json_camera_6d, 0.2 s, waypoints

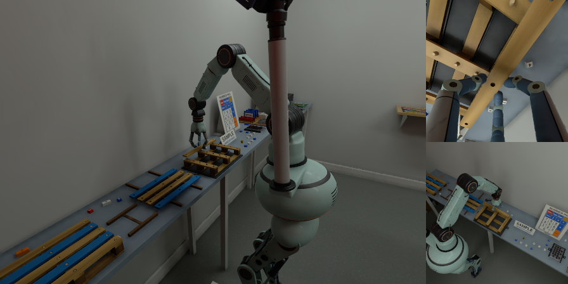R -79 23 1432, 3 94 35, -85 -16 50, 30, tips 0 -29 147, 16 13 144, -16 12 144. Base. Camera 1433, -2 -93 -37
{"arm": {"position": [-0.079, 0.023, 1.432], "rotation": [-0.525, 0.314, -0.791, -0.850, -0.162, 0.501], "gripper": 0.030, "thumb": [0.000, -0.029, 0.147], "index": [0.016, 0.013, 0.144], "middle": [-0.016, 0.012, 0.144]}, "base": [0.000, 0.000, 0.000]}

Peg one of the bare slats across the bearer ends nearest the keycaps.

{"arm": {"position": [-0.078, 0.019, 1.445], "rotation": [-0.525, 0.319, -0.789, -0.851, -0.165, 0.499], "gripper": 0.015, "thumb": [0.000, -0.018, 0.144], "index": [0.013, 0.008, 0.142], "middle": [-0.013, 0.007, 0.142]}, "base": [0.000, 0.000, 0.000]}
